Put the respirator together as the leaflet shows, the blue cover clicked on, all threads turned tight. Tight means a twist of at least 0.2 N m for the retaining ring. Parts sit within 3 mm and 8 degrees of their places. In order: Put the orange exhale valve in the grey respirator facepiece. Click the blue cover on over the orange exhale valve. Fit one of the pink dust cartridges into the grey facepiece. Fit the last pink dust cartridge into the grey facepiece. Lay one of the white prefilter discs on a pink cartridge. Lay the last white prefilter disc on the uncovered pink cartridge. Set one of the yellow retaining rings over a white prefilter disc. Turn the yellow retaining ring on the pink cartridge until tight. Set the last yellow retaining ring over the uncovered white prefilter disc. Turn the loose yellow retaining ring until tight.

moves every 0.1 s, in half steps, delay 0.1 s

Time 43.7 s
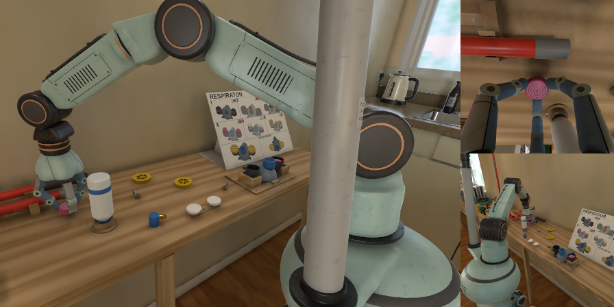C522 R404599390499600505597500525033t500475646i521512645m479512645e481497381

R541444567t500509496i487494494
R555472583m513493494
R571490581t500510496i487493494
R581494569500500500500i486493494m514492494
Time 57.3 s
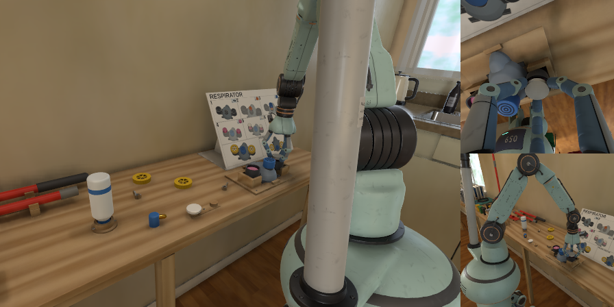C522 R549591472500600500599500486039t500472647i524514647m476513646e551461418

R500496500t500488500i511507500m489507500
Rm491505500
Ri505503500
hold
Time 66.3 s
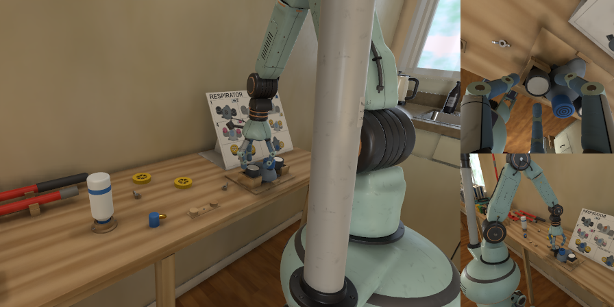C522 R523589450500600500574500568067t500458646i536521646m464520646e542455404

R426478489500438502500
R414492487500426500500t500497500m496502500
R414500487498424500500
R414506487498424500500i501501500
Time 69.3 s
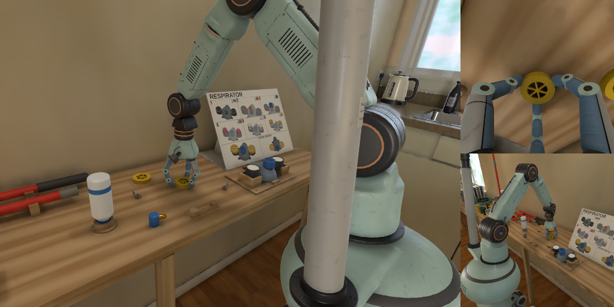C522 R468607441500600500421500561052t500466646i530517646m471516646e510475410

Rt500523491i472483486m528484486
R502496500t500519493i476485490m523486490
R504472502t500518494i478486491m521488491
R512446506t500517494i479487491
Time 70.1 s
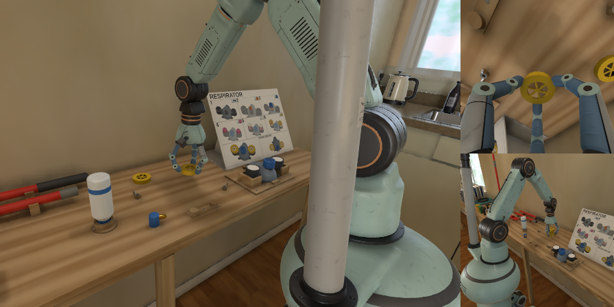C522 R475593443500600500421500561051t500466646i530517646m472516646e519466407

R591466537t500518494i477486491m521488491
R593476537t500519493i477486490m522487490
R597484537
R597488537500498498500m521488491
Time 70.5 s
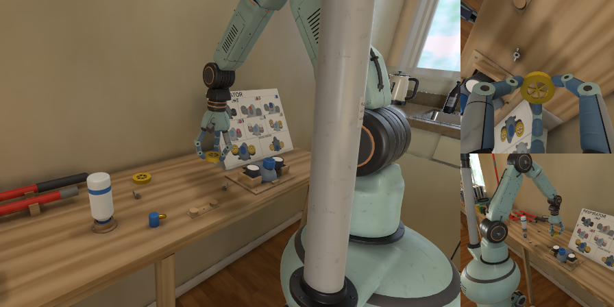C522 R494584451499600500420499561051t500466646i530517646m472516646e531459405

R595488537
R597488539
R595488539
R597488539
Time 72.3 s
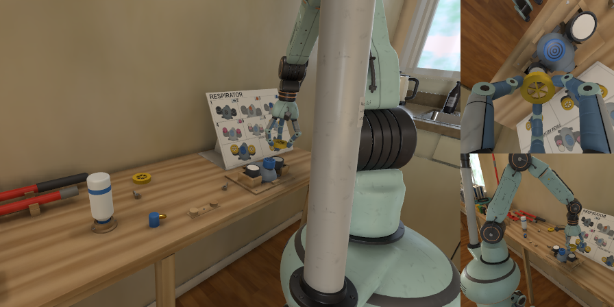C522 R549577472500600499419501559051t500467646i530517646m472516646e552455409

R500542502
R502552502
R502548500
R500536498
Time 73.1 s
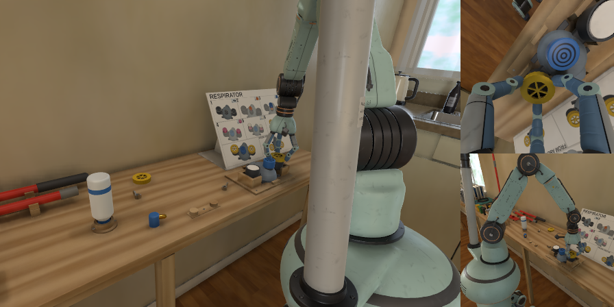C522 R550591472500600499419501559051t500467646i530517646m472516646e551461418

R500502500500574500500
R500502500500592500500i477485490m522486491
R500502500500596500500
R500502500500594500500
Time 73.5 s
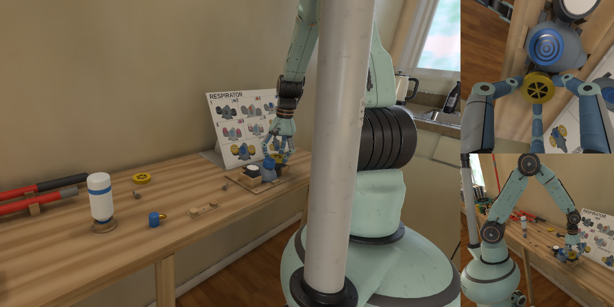C522 R550592472500600500453500588051t500467646i530517646m472517646e551461419

R500502500500588500500
R500502500500556500500
hold
hold
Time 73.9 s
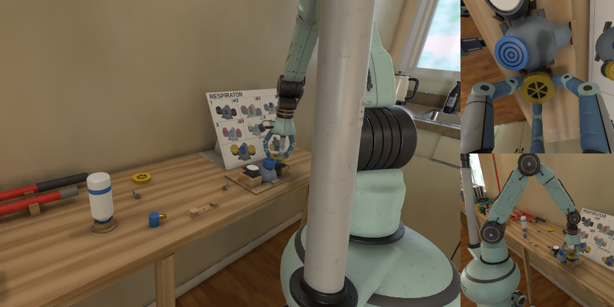C522 R550592472500600500509500600051t500466646i530517646m472516646e551461419

hold
R500500500t500510497i488492496m511493496
Rt500501500i499500500m501500500
R500498500t500498500i502501500m498501500
R500492500t500496500i503502500m497502500
R498474502t500491500i507504500m491505500
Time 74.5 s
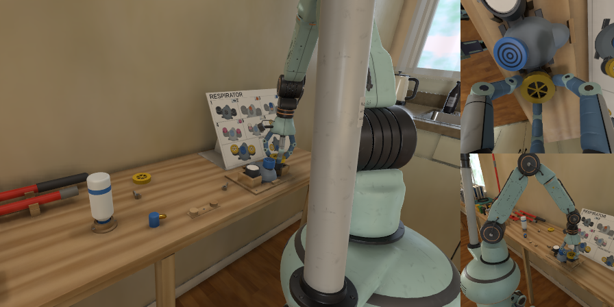C522 R550591472500600500510500599055t500464646i532518646m470518646e551461419

R498458502t500490500i508505500m490506500
R500468500t500494500i505503500m493504500
R500488500
hold
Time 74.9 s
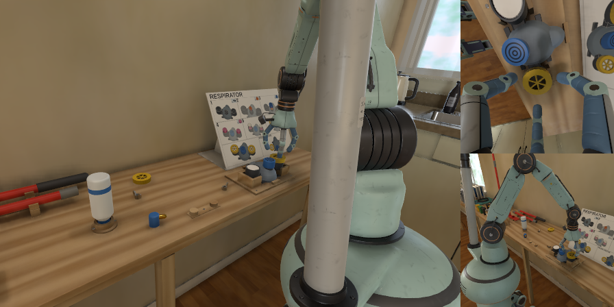C522 R549585472500600500510500599073t500455646i539522646m462523646e551458414

hold
R500502500500456500500t500505501i495498501m505497501
R500500500500410500500t500511501i490495501m510494501
R500500500500392500500t500512500i490494500m510494500
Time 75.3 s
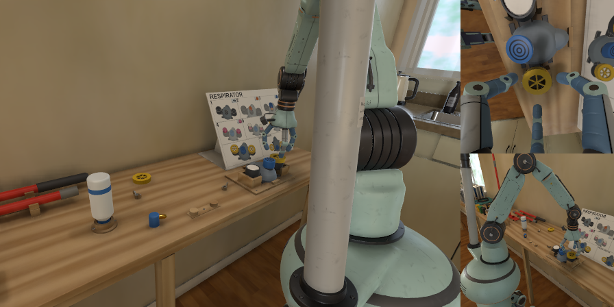C522 R549585472500600500488500599069t500458646i537521647m463522647e551458414

R500500500500392500500t500512500i489494500m511494500
R500500500500390500500t500513500i489494500m511493500
R500500500500390500500t500512500i489494500m511494500
R500500500500390500500t500505499i494496498m506496498
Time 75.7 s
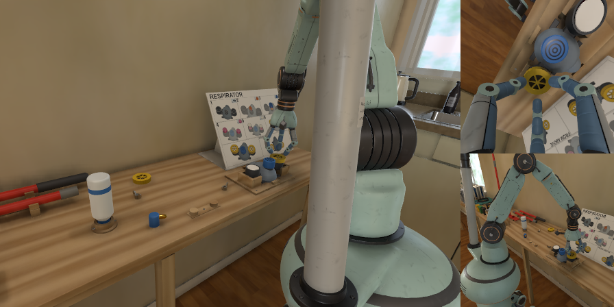C522 R549585472500600500419500559039t500474647i524514647m476514647e551458414

R500500500500392500500t500519491i475486486m525486486
R500500500500392500500t500507497i492495496m509495496
R500500500500390500500t500519491i478487487m522487487
R500500500500390500500t500492504i509505506m491505506
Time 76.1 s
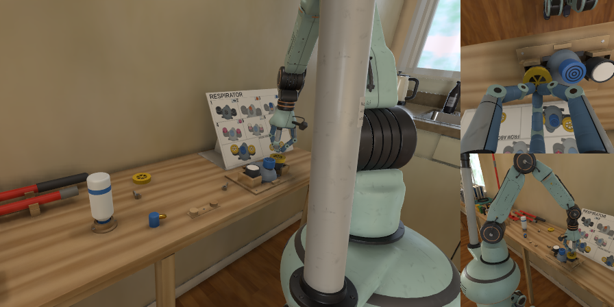C522 R549585472500600500402500482004t500488642i508505640m493505640e551458414

R500500500500392500500t500505499i493496498m507496498
R500500500500392502500t500490506i511507507m489507507
R500502500500394502500
R500512500500418500500
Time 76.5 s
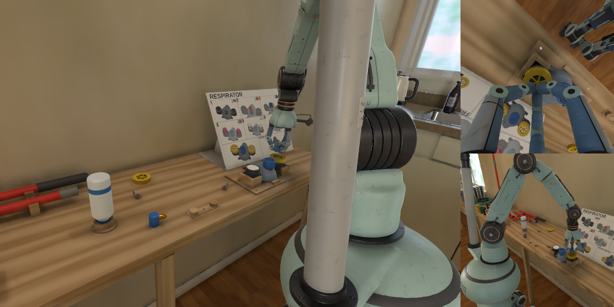C522 R549585472500600500445500416008t500486644i510505643m491505643e551458414

R500522500500450500500
R500520500500476500500t500499500
R500514500500500500500i500501500
R500508498500550500500
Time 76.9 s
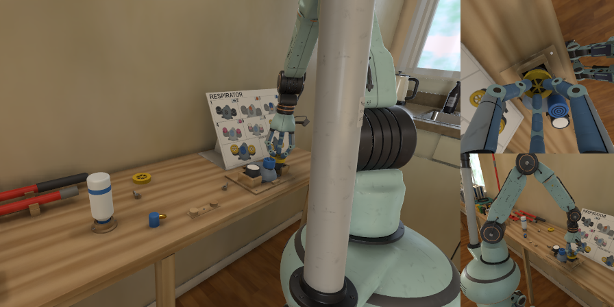C522 R549588472500600500475500403023t500481647i517509647m483510646e551460417

R500508500500596500500t500499500
R500508500500620500500m498501500
R500508500498624498500
R500508500498622500500i499502501m498500501
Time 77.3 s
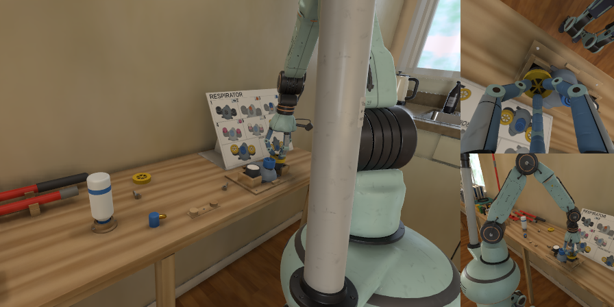C522 R549589472500600501419500441022t500481646i518509646m484510646e551460417

R500508500500622500500m498500501
R500508500500622500500
R500508500500624500500t500499501i499503501m498500501
R500508500500626500500m498501501
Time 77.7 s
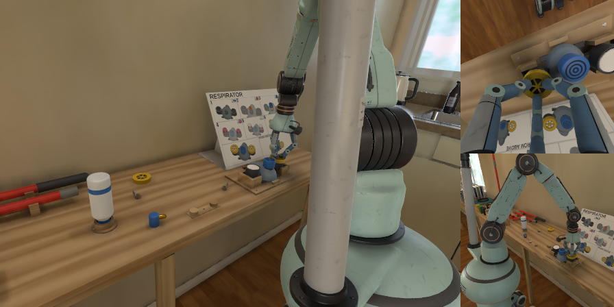C522 R549589472500600500403500525023t500480646i517508646m483510646e551460417

R500508500500624500500
R500508502500624500500i500504502
R500508502500622500500m497501502
R500508502500624500500t500498501
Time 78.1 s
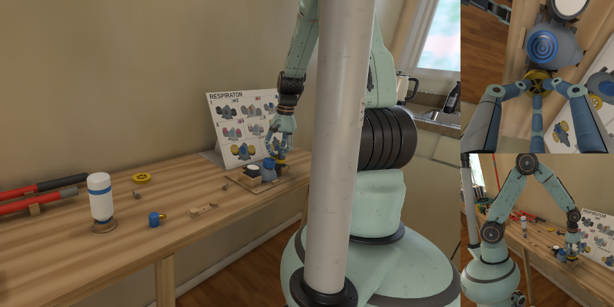C522 R550589472500600500460500592023t500480646i517509646m483510646e551460417

R500510502500624500500i500505501
R500510502500624498500m498501501
R500510500500622498500
R500510500500624500500i501505501
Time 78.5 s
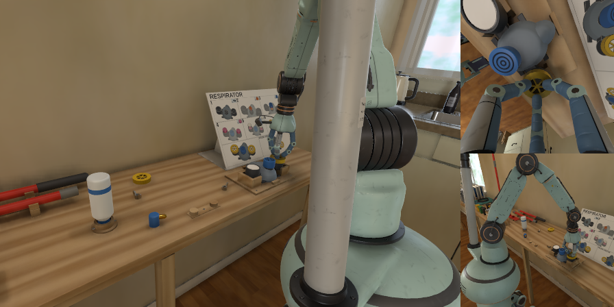C522 R549589472500600500547500588023t500480647i516510646m483509647e551460417

R500510502500624500500
R500510502500626500500
R500510500500624498500i502503501
R500510500500624498500m498502501
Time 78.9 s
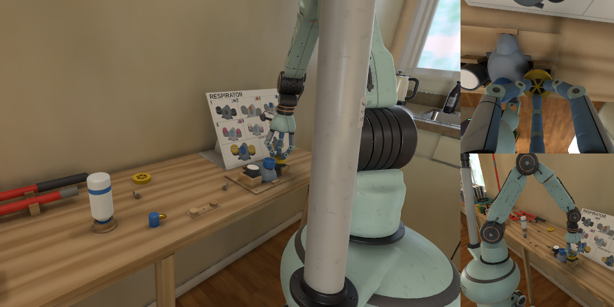C522 R549589472500600500598500518023t500480647i516511646m483510647e551460417

R500510500500622500500i503502501
R502508500500624500500
R502508500500626498500
R500508500500622498500
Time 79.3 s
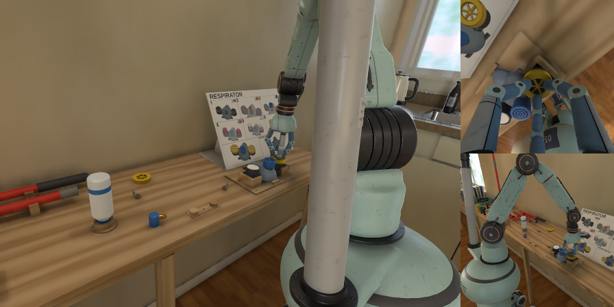C522 R549589472499600500575501434023t500480647i516511646m483510646e551460417

R500508500500616500500
R502508500500572500500i503501502
R502508500498528498500t500498501
Ri503501502
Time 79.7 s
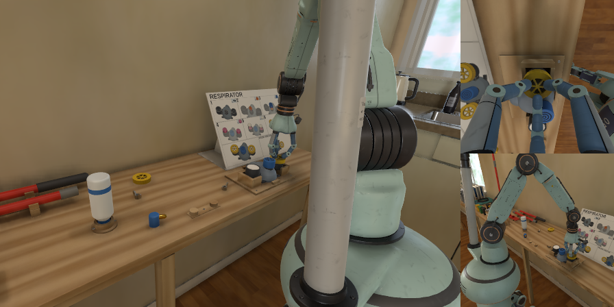C522 R549589472500600501520501402024t500480647i517511646m483510646e551460417

R500508500500502500500
Ri504500501m497501502
Rt500498501
Rt500496501i506501501m495502502
R500500500t500495501
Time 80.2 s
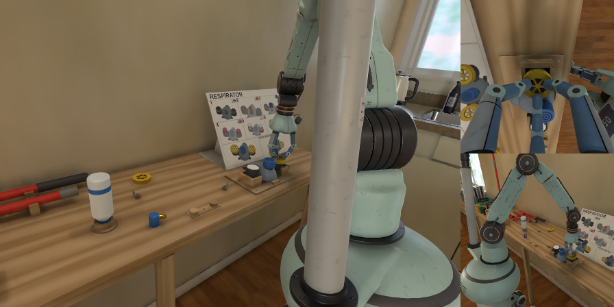C522 R549589472500600500519500402024t500480647i517511647m483510646e551460417

R500494500500494500500
R500494500500452500500i504501501m495502501
R500496500500406500500t500501499i499500499m500500499
R500500500500386500500t500502499i497499499m502499499
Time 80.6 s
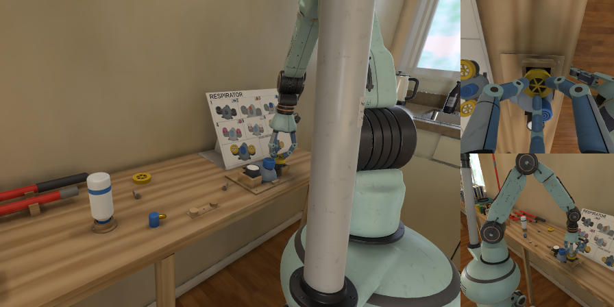C522 R549588472500600500533500406033t500476648i522512648m478512648e551460416

R500500500500382500500m503499499
R500500500500380500500
R500500500500382502500t500501500i499500500
R502500500500380502500
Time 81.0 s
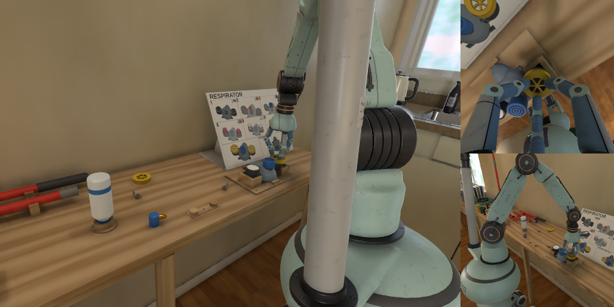C522 R549588472500600500594500465029t500477647i520511647m480511647e551460416

R502500500500380500500
R500500500500380500500
R498500500500382500500
R500500500500380500500
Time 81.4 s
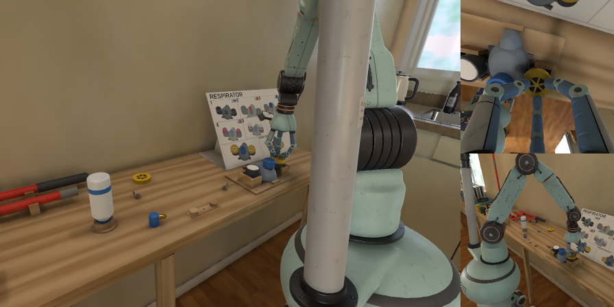C522 R549588472500600500586500551028t500478647i519511647m481511647e551460416

R500500500500378500500
R500500500500382502500
R500500500500380502500
R500500500500382500500
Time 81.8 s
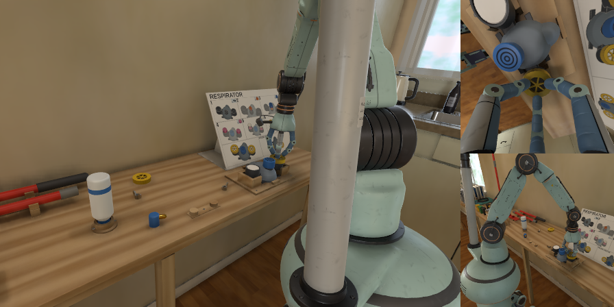C522 R549588472500600500515500599028t500478647i519511647m481511647e551460416

R500500500500380500500
R500500500500382500500
R500502500500382500500
R500502500500380500500
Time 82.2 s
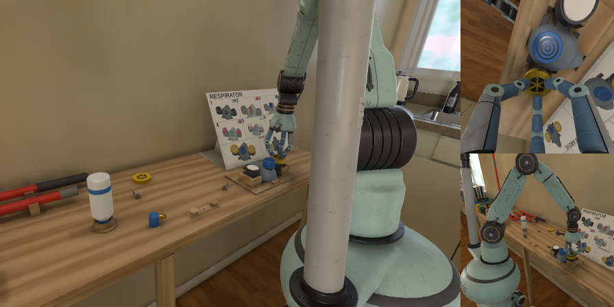C522 R549588472500600500432500574028t500478647i519511647m481511647e551460416

R500500502500382500500
R500500500500382500500
R500500500500380500500
R500500500500382500500
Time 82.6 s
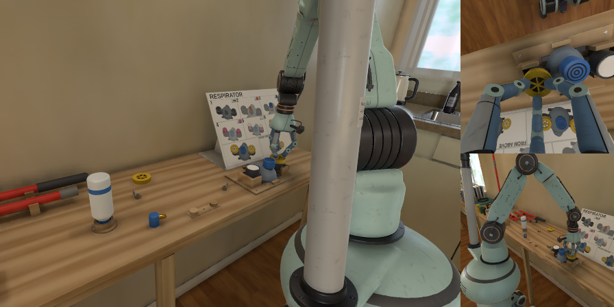C522 R549588472500600500400500493028t500478647i519511647m481511647e551460416

R500500500500380500500
R500500500500382502500
R500500500500388502500
R500508500500424500500
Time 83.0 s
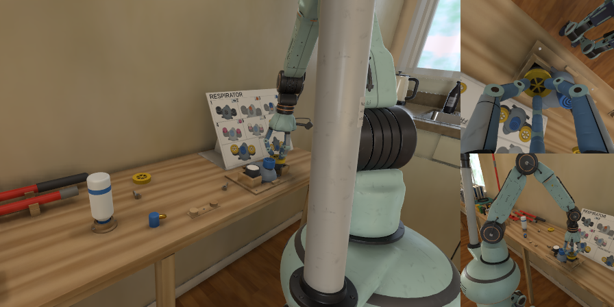C522 R549588472500600500442500418028t500478647i519511647m481511647e551460416

R498516500500470500500
R498512502500538500500
R500510500500592500500
R500510500500618500500
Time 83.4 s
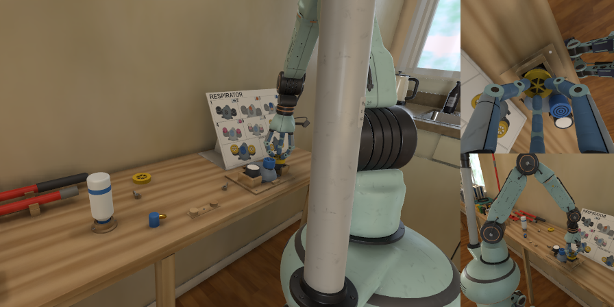C522 R549589472500600500461500408028t500478647i520511646m482511646e551460417

R500510500500624498500
R500510500500626498500i499500500
R500510500500624500500m499500501
R500510500500624500500i498501501
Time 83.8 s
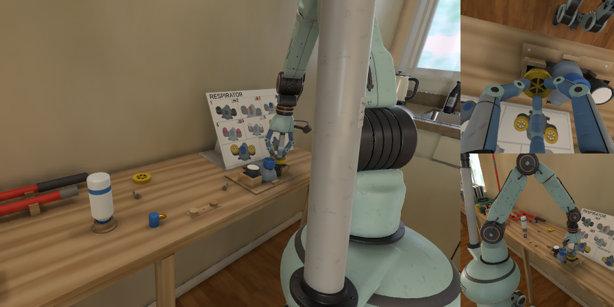C522 R549589472500600500405501470027t500478647i520510646m482511646e551460417

R498510500500626500500m498501501
R498510500500624500500
R500510502500624500500i498502501
R500510502500624500500
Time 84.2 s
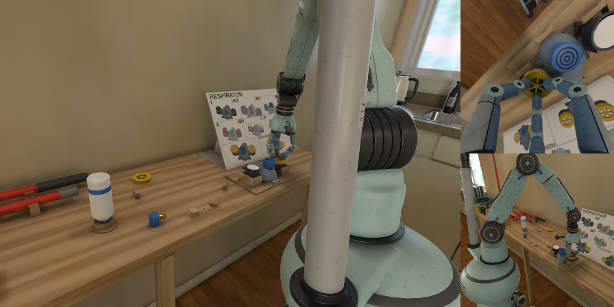C522 R549589472500600500418500557027t500478647i519510646m481510646e551460417

R500510502500624500500
R500510500500622500500i499503501m499502501
R500510500500622500500
R500510500500624500500i500503501m500503501
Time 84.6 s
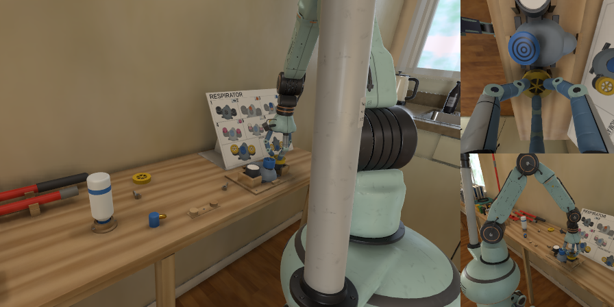C522 R549589472500600500493500600027t500478647i518510646m480510647e551460417

R500510502500624500500
R500510502498622498500
R498510502498624500500
R498510500500626500500
